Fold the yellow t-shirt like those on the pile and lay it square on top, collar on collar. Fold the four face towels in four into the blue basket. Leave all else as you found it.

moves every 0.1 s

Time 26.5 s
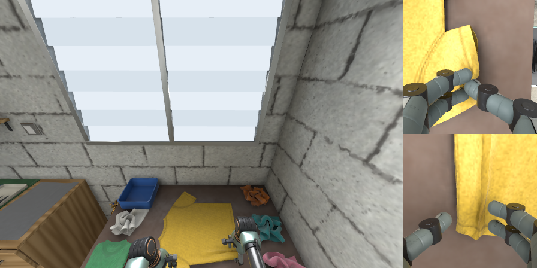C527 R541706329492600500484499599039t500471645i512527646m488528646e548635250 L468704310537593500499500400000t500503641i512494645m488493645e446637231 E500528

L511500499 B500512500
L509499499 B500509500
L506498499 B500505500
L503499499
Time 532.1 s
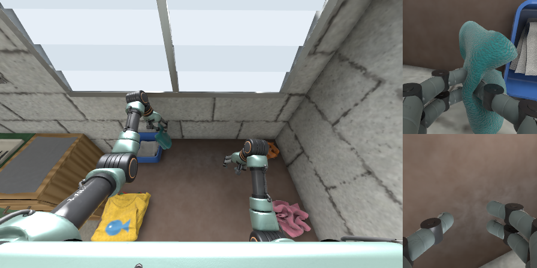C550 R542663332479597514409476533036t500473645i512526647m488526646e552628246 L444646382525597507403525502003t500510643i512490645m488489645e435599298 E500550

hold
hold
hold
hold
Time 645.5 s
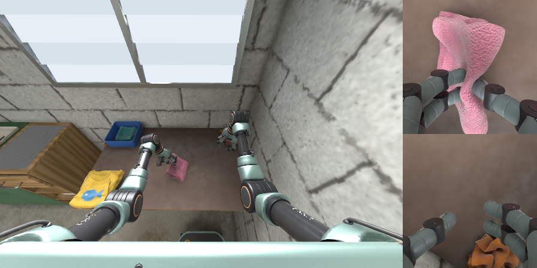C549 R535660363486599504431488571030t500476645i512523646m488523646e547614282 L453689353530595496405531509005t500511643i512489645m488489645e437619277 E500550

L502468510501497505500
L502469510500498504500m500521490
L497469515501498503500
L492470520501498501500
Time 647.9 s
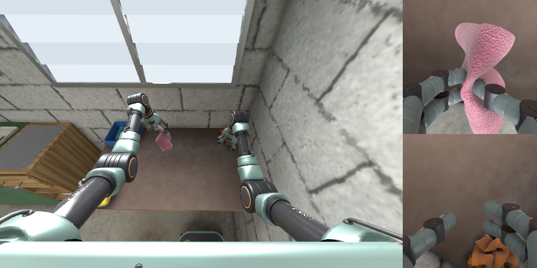C549 R534660363486599504431488571030t500476645i512523646m488523646e547614281 L443649383525597506403525501005t500511643i512489645m488489645e433599300 E500550

hold
hold
hold
hold
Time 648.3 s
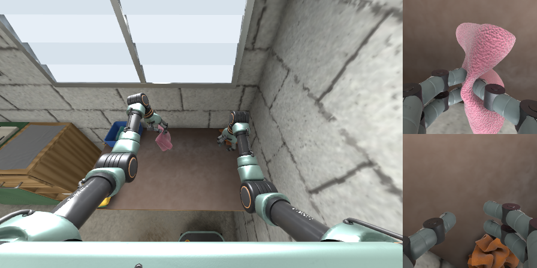C549 R535660363486599504431488571030t500476645i512523646m488523646e547614281 L443649383525597506403525501005t500511643i512489645m488489645e433599300 E500550

hold
hold
hold
hold
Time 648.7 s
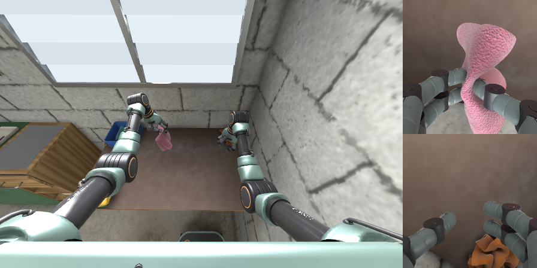C549 R535660363486599504431488571030t500476645i512523646m488523646e547614281 L443649383525597506403525502005t500511643i512489645m488489645e433599300 E500550

hold
hold
hold
B503504500
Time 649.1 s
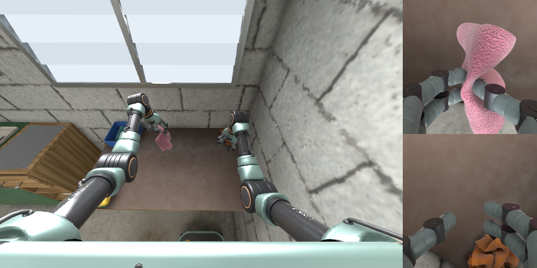C549 R535660363486599504431488571030t500476645i512523646m488523646e547614281 L443649383525597506403525502005t500511643i512489645m488489645e433599300 E500550

B509513500
B516525499
B523535499
B529544499
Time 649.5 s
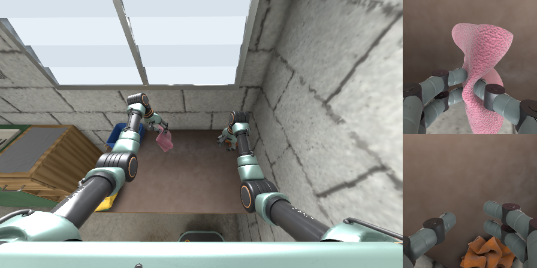C549 R533660364486599504431487571030t500476645i512523646m488523646e544614283 L442648384524597506403524502005t500511643i512489645m488489645e430598301 E500550

B534551499
B536555499
B537555499
B536554499
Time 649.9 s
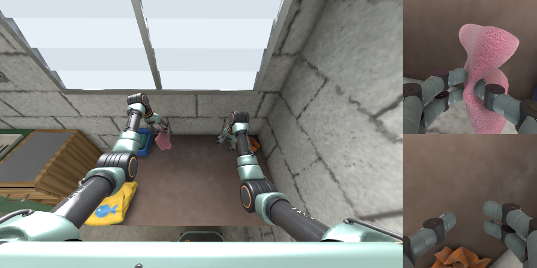C549 R535660363486599504431488572030t500476645i512523646m488523646e548614281 L443649383525597506403525501005t500511643i512489645m488489645e434598299 E500550

B535552499
B531546499
B526538499
B519528499
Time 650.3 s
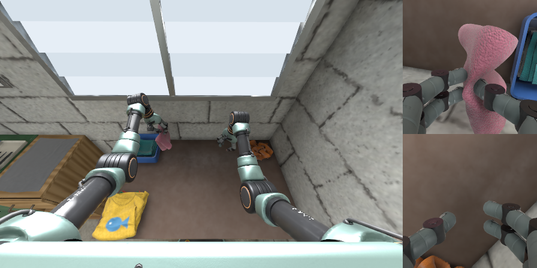C549 R535660362487599504431488572030t500476645i512523646m488523646e548614280 L443650383525597506403525501005t500511643i512489645m488489645e434599299 E500550

B512518500
hold
hold
hold
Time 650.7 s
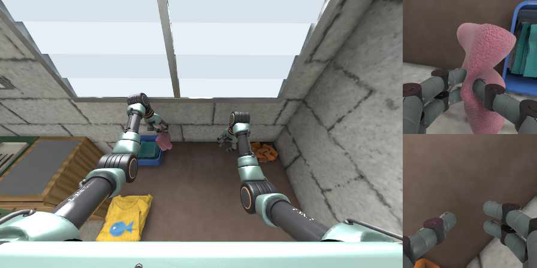C549 R535660362486599504431488572030t500476645i512523646m488523646e548615280 L444649382525597506403525502005t500511643i512489645m488489645e434599298 E500550

hold
hold
hold
hold
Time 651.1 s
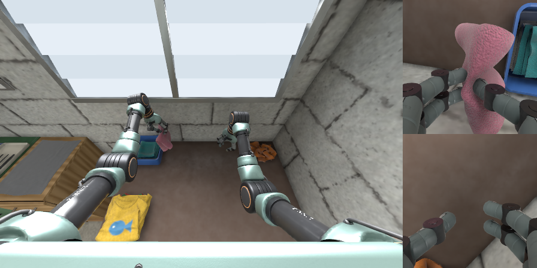C549 R534660363486599504431488571030t500476645i512523646m488523646e547614282 L443649383525597506403525501005t500511643i512489645m488489645e433598300 E500550

hold
hold
hold
hold
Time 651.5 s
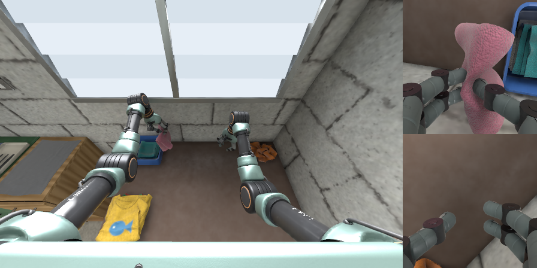C549 R534660363486599504431487571030t500476645i512523646m488523646e546614281 L443649383525597506403525502005t500511643i512489645m488489645e433599300 E500550

hold
hold
hold
hold
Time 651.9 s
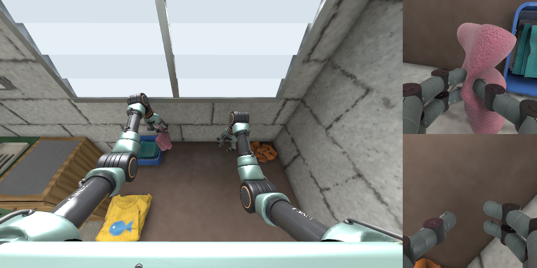C549 R535660363486599504431488571030t500476645i512523646m488523646e547614281 L443649383525597506403525501005t500511643i512489645m488489645e433599299 E500550

hold
R501501498 L501501498
R500508499e501507502 L501507498e500506502
R500516499e501516503 L500516498e500515502
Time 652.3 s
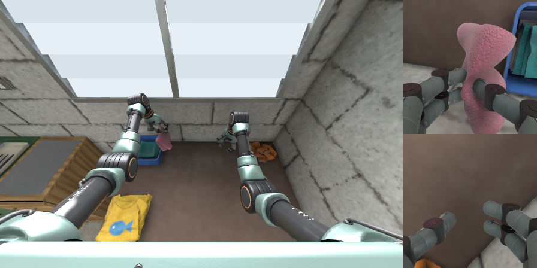C549 R534661363486599504431487571030t500476645i512523646m488523646e547614282 L443650383525597506403525502005t500511643i512489645m488489645e433599300 E500550

R500523499e501521502 L500523499e500520502
R500526500e501521502 L500526499e500520502
R501524499e501520502 L500523499e500519502
R501521498e501521502 L501521498e500520502
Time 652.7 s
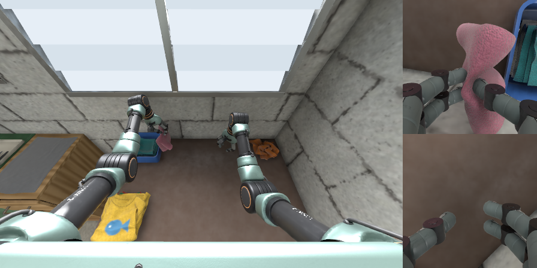C549 R535662363486599504431488571030t500476645i512523646m488523646e547614281 L443651383525597506403525501005t500511643i512489645m488489645e433599299 E500550

R501519498e500521502 L501519498e500519502
R500521498e500521502 L501520498e500519502
R500520499e500520502 L500520498e500519502
R500519499e500520502 L500518499e500518502
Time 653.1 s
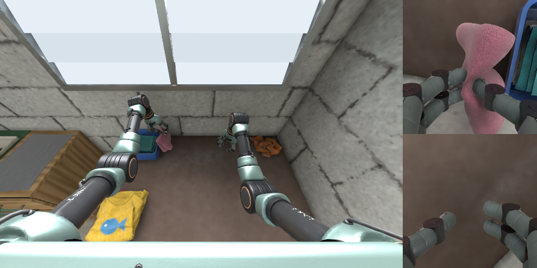C549 R535662363486599504431488571030t500476645i512523646m488523646e547614281 L443651383525597506403525502005t500511643i512489645m488489645e433599300 E500550

R500514499e500519503 L500513499e500518503
Re500513503 L500507499e500511503
R501500499
L501498498
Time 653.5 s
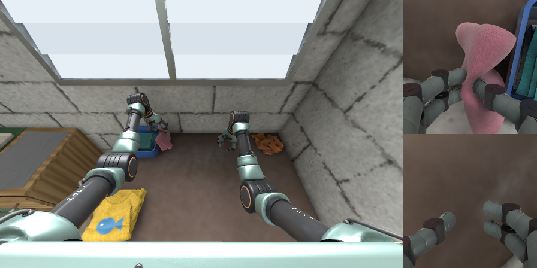C549 R534660363486599504431487571030t500476645i512523646m488523646e547614281 L443649383525597506403525501005t500511643i512489645m488489645e433598300 E500550

hold
hold
R500500499
L500499499
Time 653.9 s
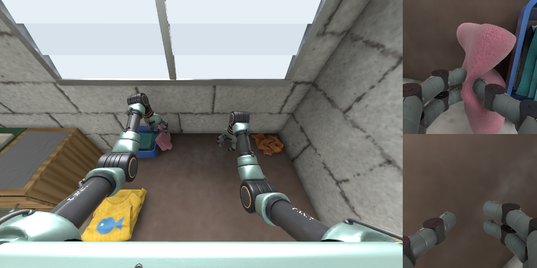C549 R535660363486599504431488571030t500476645i512523646m488523646e547614282 L443649383525597506403525501005t500511643i512489645m488489645e433599300 E500550

hold
hold
hold
hold
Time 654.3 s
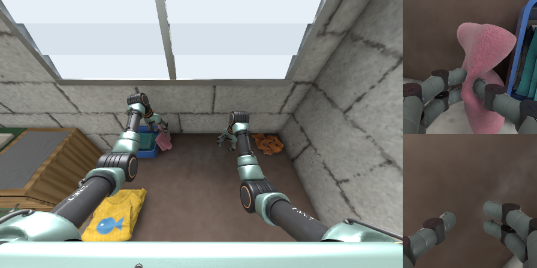C549 R535660363486599504431488571030t500476645i512523646m488523646e547614282 L443649383525597506403525502005t500511643i512489645m488489645e433599300 E500550

hold
hold
hold
hold
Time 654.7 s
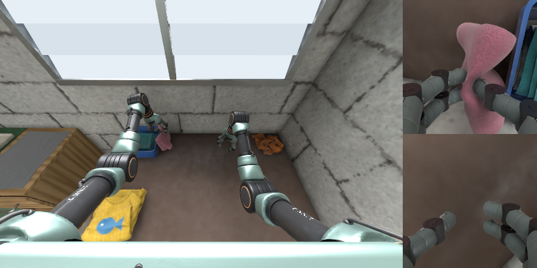C549 R534660363486599504431488571030t500476645i512523646m488523646e547614282 L443649383525597506403525501005t500511643i512489645m488489645e433599300 E500550

hold
hold
L489500499
L477501499
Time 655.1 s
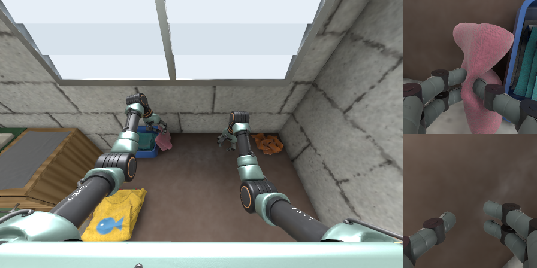C549 R534660363486599504431487571030t500476645i512523646m488523646e546614282 L440649383525597506403525502005t500511643i512489645m488489645e432598300 E500550

L469501499501499501500
L470501499
L472503499500500501500
L475503499500500502500
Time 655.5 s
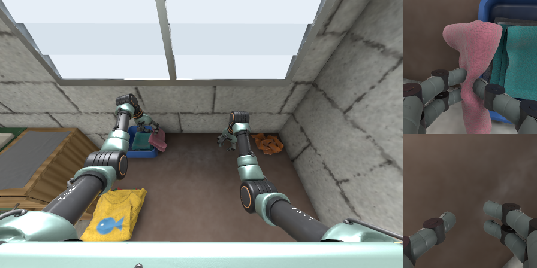C549 R535660363486599504431488571030t500476645i512523646m488523646e547614282 L428651384524597506403524501005t500511643i512489645m488489645e426596300 E500550

L476504499
L474504499500500502500t500475485
L475504499500500502500
L475504499500499503500
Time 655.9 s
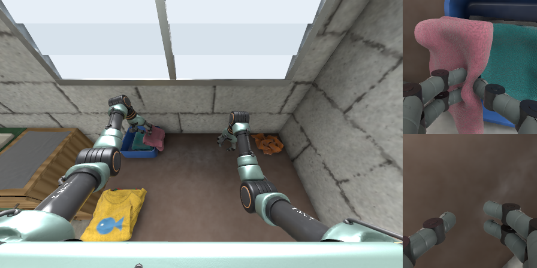C549 R535660363486599504431488571030t500476645i512523646m488523646e547614282 L417653384521598506402521501005t500511643i512489645m488489645e421593301 E500550

L476505499501499505500
L479505498502500507500
L480505498502500508500
L480506498502499508500
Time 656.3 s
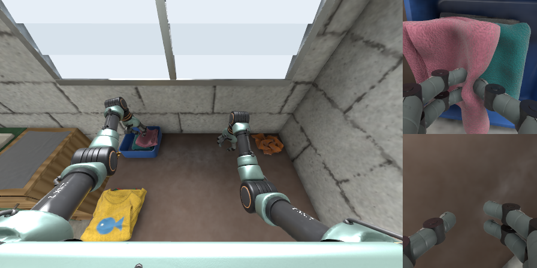C549 R535660363486599504431488571030t500476645i512523646m488523646e547614282 L407656384512599509401512501005t500511643i512490645m488489645e418592301 E500550

L479506498502499509500
L481507498502499509500
L484507498502499508500
L487508498501499508500
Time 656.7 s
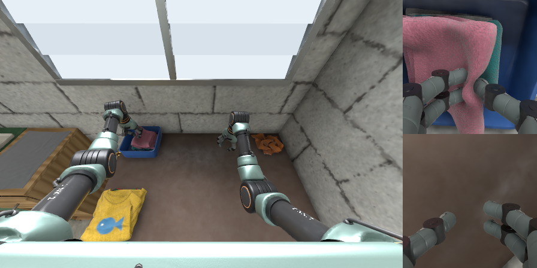C549 R535660363486599504431488571030t500476645i512523646m488523646e547614282 L399660384499599511400499500004t500512643i512490644m488490645e418593300 E500550

L488509499501500509500t500474485
L490509499502500509500
L490509498502500508500
L490508498502499508500
